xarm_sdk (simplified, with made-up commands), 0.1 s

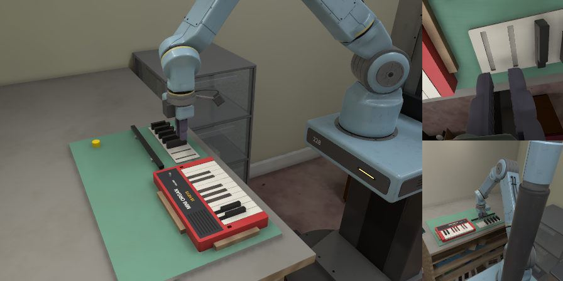R 562 -121 79, 0 -1 -100, 2 -100 1, 14. Base. Camera 855 626 514, -39 -78 -49, -90 44 0
arm.set_servo_cartesian([562.2, -120.5, 78.5, 179.5, 0.1, 1.1])
arm.set_gripper_position(166)
base.move(0.0, 0.0, 0.0)

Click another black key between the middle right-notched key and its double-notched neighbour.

arm.set_servo_cartesian([562.4, -156.3, 70.5, 179.5, 0.3, 1.1])
